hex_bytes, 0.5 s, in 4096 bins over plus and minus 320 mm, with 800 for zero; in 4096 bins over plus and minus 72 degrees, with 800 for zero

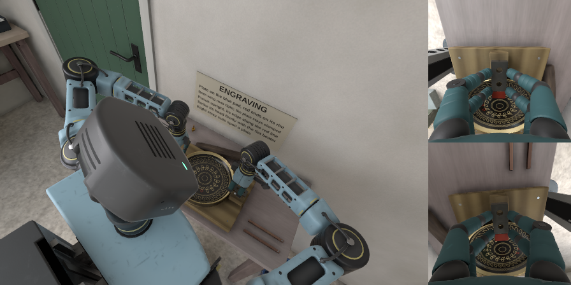R 191 737 364, -1 100 -3, -57 -3 -82, 21, tips 18 -18 131, 19 19 131, -19 22 130, -19 -16 131. L -52 738 506, 0 100 0, 51 0 86, 21, tips 19 18 131, 19 -19 131, -19 -20 130, -19 17 130. Base. Camera 855, 10 79 61, 99 -13 0

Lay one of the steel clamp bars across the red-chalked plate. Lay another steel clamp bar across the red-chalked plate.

7FD7FC843800800800F1F8008008008008008008008008008008008008007FE83E800800800F23800800800800800800800800800800800800800800800
